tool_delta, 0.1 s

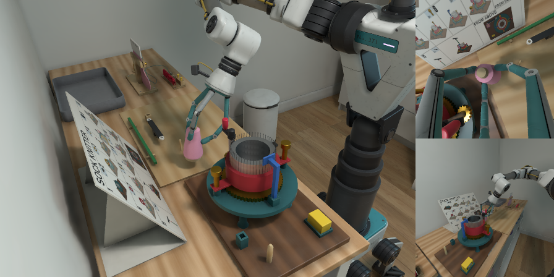R -65 526 744, -49 82 -30, 35 50 79, 43, tips 0 -24 199, 27 15 199, -24 14 199. Base. Camera 648, -3 58 81, 100 5 0

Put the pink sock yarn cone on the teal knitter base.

R518483465500500500485t500506499i486492496m512495497
